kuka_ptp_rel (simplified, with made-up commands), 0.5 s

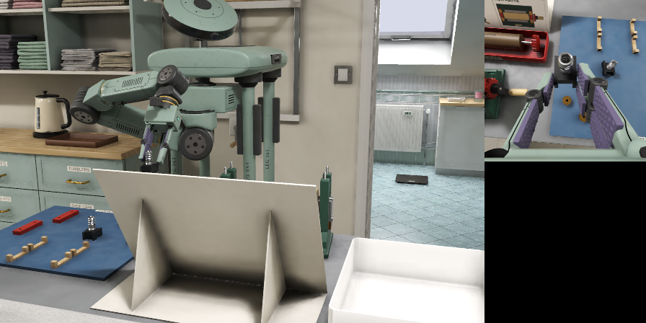R joints 71 106 -48 142 -87 88 72, 604 48 1063, 66 7 -75, 11 -99 0, 31. Torso joints 617. Base. Camera 1814 731 1358, -92 -33 -22, -34 94 -1

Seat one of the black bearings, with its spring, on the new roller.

PTP_REL {A1 -24.35, A2 9.10, A3 -2.30, A4 -7.32, A5 0.27, A6 9.44, A7 16.35}
GRIP(0.7)
